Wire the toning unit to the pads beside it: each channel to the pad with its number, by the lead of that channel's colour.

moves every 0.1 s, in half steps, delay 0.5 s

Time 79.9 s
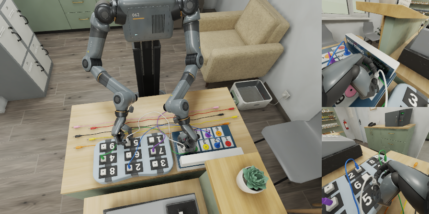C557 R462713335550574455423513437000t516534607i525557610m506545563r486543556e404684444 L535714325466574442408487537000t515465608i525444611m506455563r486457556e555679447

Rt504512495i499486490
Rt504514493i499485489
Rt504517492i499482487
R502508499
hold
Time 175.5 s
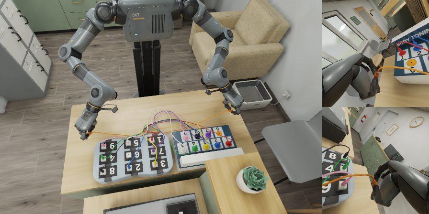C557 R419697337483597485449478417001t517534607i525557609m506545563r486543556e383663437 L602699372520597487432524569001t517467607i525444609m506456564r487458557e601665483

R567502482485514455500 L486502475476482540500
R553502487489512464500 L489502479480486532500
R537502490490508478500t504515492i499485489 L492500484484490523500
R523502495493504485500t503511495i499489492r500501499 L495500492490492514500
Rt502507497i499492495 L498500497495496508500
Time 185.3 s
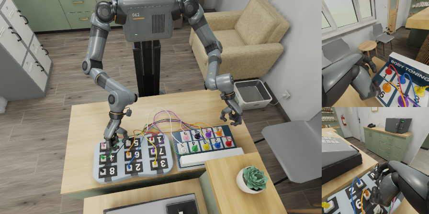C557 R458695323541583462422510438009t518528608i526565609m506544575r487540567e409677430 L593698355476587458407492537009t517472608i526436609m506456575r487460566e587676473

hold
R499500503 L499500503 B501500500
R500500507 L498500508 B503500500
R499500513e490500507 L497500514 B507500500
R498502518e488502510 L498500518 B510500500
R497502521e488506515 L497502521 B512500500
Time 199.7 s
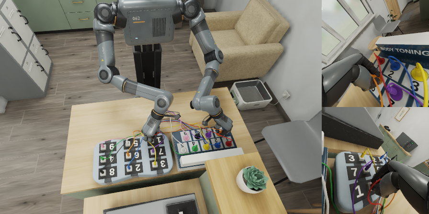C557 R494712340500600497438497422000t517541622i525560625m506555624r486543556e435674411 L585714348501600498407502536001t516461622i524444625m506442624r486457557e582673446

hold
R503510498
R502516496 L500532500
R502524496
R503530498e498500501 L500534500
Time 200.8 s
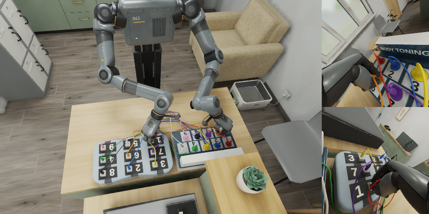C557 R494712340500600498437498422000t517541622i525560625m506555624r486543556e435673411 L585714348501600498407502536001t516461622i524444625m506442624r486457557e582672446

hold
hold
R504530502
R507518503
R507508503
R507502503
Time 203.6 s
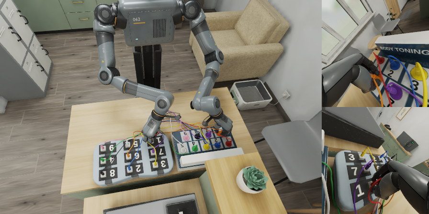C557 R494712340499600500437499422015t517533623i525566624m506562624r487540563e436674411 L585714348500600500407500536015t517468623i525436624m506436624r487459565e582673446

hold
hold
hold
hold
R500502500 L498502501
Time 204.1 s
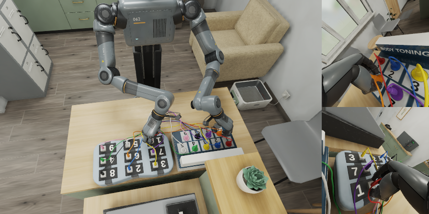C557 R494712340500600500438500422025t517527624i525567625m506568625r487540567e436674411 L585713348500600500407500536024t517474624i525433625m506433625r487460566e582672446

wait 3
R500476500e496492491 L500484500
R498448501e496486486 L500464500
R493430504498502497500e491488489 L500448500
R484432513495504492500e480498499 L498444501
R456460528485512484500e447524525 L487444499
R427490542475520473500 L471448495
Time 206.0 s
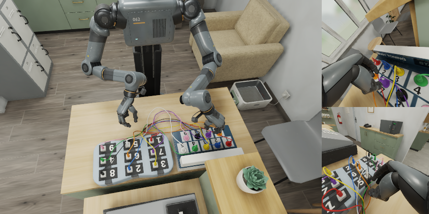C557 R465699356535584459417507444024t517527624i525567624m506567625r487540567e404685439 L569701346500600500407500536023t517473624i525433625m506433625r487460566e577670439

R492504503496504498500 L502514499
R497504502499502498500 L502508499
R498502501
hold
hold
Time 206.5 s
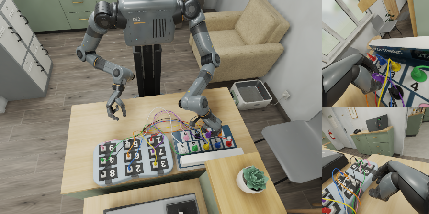C557 R451701365544566439412516455024t517527624i525567624m506567625r487540567e390683467 L569711346500600500407500536023t517473624i525433625m506433625r487460566e576673440

hold
hold
hold
R500498500 L500498500
hold
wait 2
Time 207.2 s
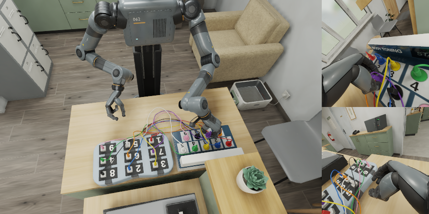C557 R450701365544565437412517456024t517527624i525567624m506567625r487540567e389683468 L570712346500600500407500536023t517473624i525433625m506434625r487460566e576673441

Lt500493500i500505500m500506500
L503500501
Lt500493500i500505500m500506500
L500500500t500494500i499505500m500506500
Lt499494500i500505500m500501500
Lt499494499i499506499m500500499
Lt500499499i499506500
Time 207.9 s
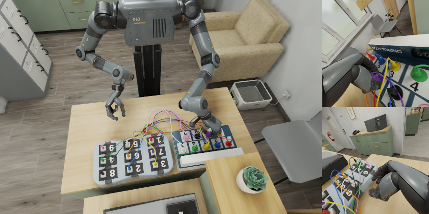C557 R450701365544565437412517456024t517527624i525567624m506567625r487540567e389683468 L570712346500600500407500536018t517470624i525435625m506436625r487460566e576673441

Li499506500
Lt500497499i500501499
Lt501484495i500506497m500507497r500500499
Lt503473490i499511495m500512495r500500497
Lt503474489i499512495m500513494
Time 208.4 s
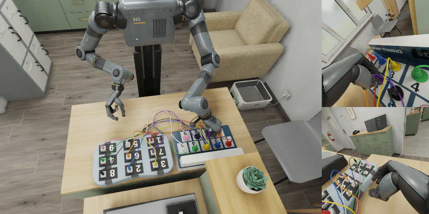C557 R450701365544565437412517456024t517527624i525567624m506567625r487540567e389683468 L570712346500600500407500536005t517463624i524442625m506439625r487460566e576673441

Lt503475489r500500497
L500500500t503475488i499511495r500500497
L499502498t504475488m500514493r500500497
L497506499t504474487m500515493r500500497
L497512499t504473487i499511495r500500497
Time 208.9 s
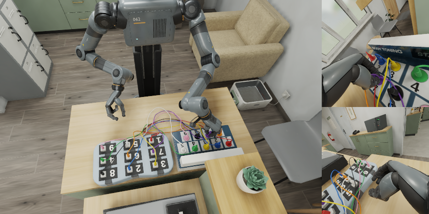C557 R450701365544565437412517456024t517527624i525567624m506567625r487540567e389683468 L570712346500600500407500536001t517460623i524446624m506439625r487460564e576673441

L500518500t504471485i499513494m500518492
L500524500t505469483i499514494m500519491r500499498
L500530500
L500534500503500501500r500499499
R504502495 L500536500r500499499
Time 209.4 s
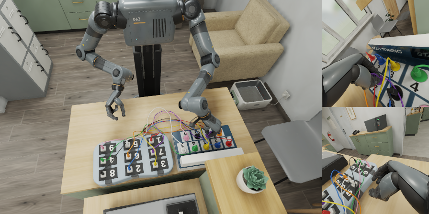C557 R450701365544565437412517456024t517527624i525567624m506567625r487540567e389683468 L570712346500600500407500536000t517458623i524447623m506438625r487460560e576673441

L503536501
L503536501
hold
hold
L503526501t506471485i499510495m500518492r500499500
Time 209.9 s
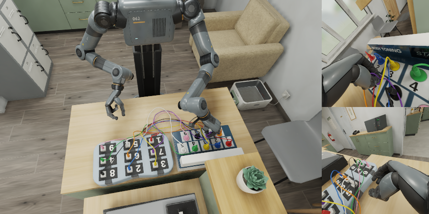C557 R449701366544564437412517456024t517527624i525567624m506567625r487540567e389683468 L569713346501600499407501536000t516457622i524450622m506438624r487459557e575673440

L503512501t504483492i500502498m500512495r500500503
L503504501t502503499i501490501m500502499r500501505
L503498501t501514501i501485502m500496500r500503508
L503494501t500516502i502482503m500496500r500502507
L502494499t500516502i501484503m500496501
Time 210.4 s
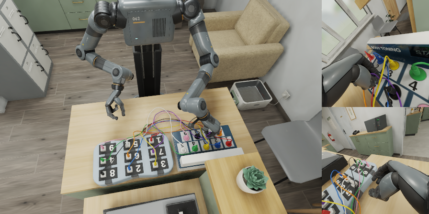C557 R450701366544564437412517456024t517527624i525567624m506567625r487540567e389683468 L569714346501600499407501536000t516458622i524451622m506438624r487458557e575674440

L500496500t500506501i501494501
Lt500501500i500501500m500499500
Lt500498500
Lm500501500
hold
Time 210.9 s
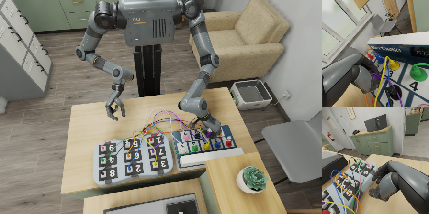C557 R450701365544565437412517456024t517527624i525567624m506567625r487540567e389683468 L569713346500600500407500536020t517471623i525435624m506434624r487460565e575674441

hold
L501496502t500494500i500505500m500505500
L504494502m500506500
Lt500495500i499505500m500506500
Lt500495500i499505500m500506500
Lt500495500i499505500m500506500
Lt500495500i499506500m500501499
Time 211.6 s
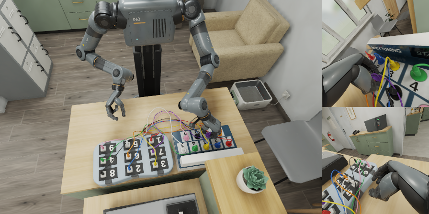C557 R450701365544565437412517456024t517527624i525567624m506567625r487540567e389683468 L569713346500600500407500536022t517473624i525434625m506434625r487460566e575674441

Li499506500
Lt501492497i500505498m500507497
Lt502481493i499510496m500513496r500500498
Lt503473488i499514493m500516493r500500497
Lt503474489i499513494
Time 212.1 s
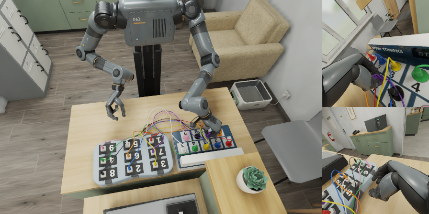C557 R450701365544565437412517456024t517527624i525567624m506567625r487540567e389683468 L570712346500600500407500536006t517465624i525442625m506442626r487460566e575673441

Lr500500497
Li499512495m500514493r500500497
L500500500r500500497
L500502500
L500508500r500500497
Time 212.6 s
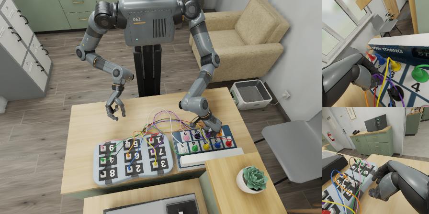C557 R450701365544565437412517456024t517527624i525567624m506567625r487540567e389683468 L570712346500600500407500536002t517463623i524445624m506443625r487460564e575673441

L500514500
L500520500t503471487i499514494m500516492r500499498
L500528500t504468484i499516493m500517491
L500534500t505466482i499517492m500519490r500499499
L500538500r500499499
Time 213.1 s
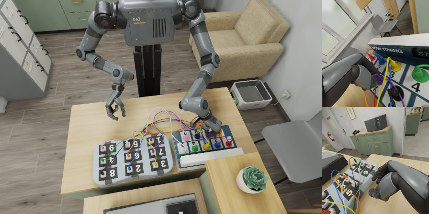C557 R450701365544565437412517456024t517527624i525567624m506567625r487540567e389683468 L570712346500600500407500536002t517462623i524445624m506444625r487460560e575673441

L502540499r500499499e502504503
L502540499r500498499
hold
hold
L502530499t504470486i499515494m500516492r500500501
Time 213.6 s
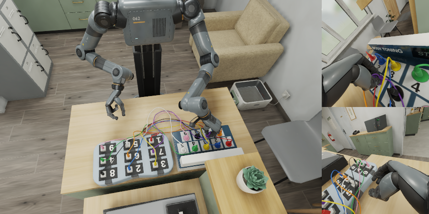C557 R450701366544564437412517456024t517527624i525567624m506567625r487540567e389683468 L570713346501600499407501536001t517461623i524445624m506443625r487459557e575674441

L502520499t501486494i500504498m500506496r500502504
L502512499t500504500i501493500m500494499r500503509
L502504499t499511501i501489501m500490500r500501507
L502500499t499513501i501489501m500490501r500500506
L500496500m500493501r500500503
L499494503t500503500i500499500m500498500
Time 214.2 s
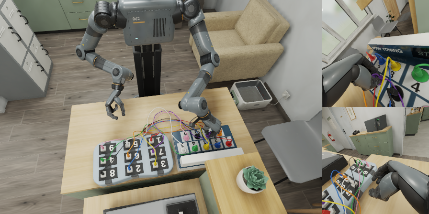C557 R450701366544564437412517456024t517527624i525567624m506567625r487540567e389683468 L570713346501600499407502536001t517461623i524445624m506443625r486457556e576673440

hold
Lm500501500
hold
hold
L500500500
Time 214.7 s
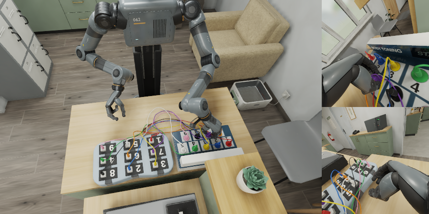C557 R450701365543565437412517456024t517527624i525567624m506567625r487540567e389683468 L570713346500600500407500536024t516473624i525433625m506433625r487459566e576673440

L500496500
L500474500
L500448500
L494432499
L482430498
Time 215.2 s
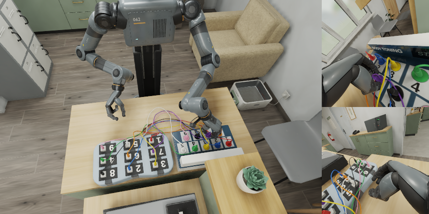C557 R450701365544565437412517456024t517527624i525567624m506567625r487540567e389683468 L570713346500600500407500536023t516473623i525433625m506433625r487459567e576673441

L451454494e481484472
L426486489
L433520489
L457548492
L482556498
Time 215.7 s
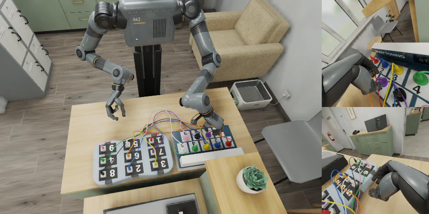C557 R450701365544565437412517456024t517527624i525567624m506567625r487540567e389683468 L570703346500600500407500536023t516473623i525433625m506433625r487459567e577671439

L497552502
L501542502
L501532502
L500518500
L499510498
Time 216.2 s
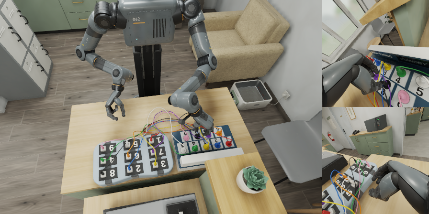C557 R450701365544565437412517456024t517527624i525567624m506567625r487540567e389683468 L555702343500600500407500536023t517473623i525433625m506433625r487459567e569671434

Li500500499
L500502500
hold
hold
L500506500t500498500i500501500m500503500
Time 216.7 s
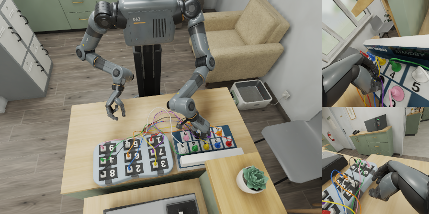C557 R450701365544565437412517456024t517527624i525567624m506567625r487540567e389683468 L555712344500600500407500536023t517473623i525433625m506433625r487459567e567673435

L499508503499500498500t500496500i500503500m500505500
L499506503t500496500i500503501m500505500
L500504500t500497501i500503501m500505500
Lt500497500i500504500m500505500
Lt500496500i499507500m500505500
Lt500495500m500503500
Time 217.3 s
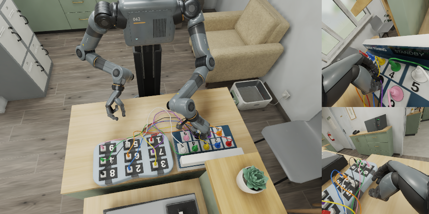C557 R450701365544565437412517456024t517527624i525567624m506567625r487540567e389683468 L555713344500600500407500536022t517473623i525433624m506434625r487459567e567673435

Li499507499m500500499
Lt501500500i499508499
Li499508499
L500498500t501492498i500505498m500504499
L498496501t502479492i499511495m500510496r500500497
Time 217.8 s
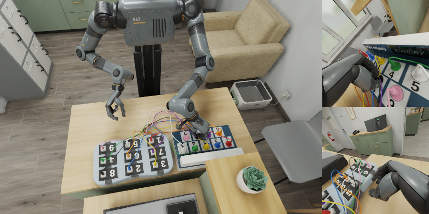C557 R450701365544565437412517456024t517527624i525567624m506567625r487540567e389683468 L555713344501600500407501536010t516467623i525438625m506441625r487459567e567674436

L498492501t504467485i499517492m500516493
L498490501t504470486i499516493m500514493r500500497
L500486500t504469485i499518492m500516492r500500497
L500482500t505467483i498519492m500517491r500500497
L498482501r500500497
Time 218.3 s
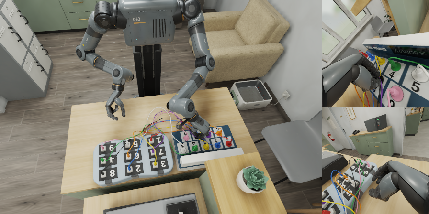C557 R450701365544565437412517456024t517527624i525567624m506567625r487540567e389683468 L555713344501600500407501536006t517465624i524443626m506442624r487459567e567674436

L498488501m500518491r500500497
L500492500e507494496
L502492499t505467483i498519491r500499497
hold
hold
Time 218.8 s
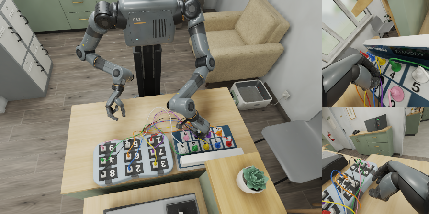C557 R450701365544565437412517456024t517527624i525567624m506567625r487540567e389683468 L555711344501600500407501536001t517461623i524444625m506442625r487459562e567673436

Lm500518490r500499499
L498500501
hold
hold
L500504500
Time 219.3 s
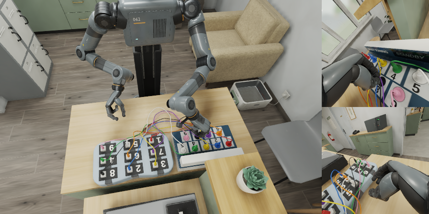C557 R450701365544565437412517456024t517527624i525567624m506567625r487540567e389683468 L555709344501600500407501536001t517461623i524444625m506443625r487459557e568672435

L500508500
L500508500
L500508500
L500508500
L501508502
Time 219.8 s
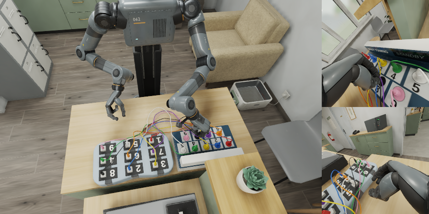C557 R450701365544565437412517456024t517527624i525567624m506567625r487540567e389683468 L554709344501600500407501536001t517461623i524444625m506443625r486458556e568672435

L501510502
L500510500
L497508499
L497508499
hold
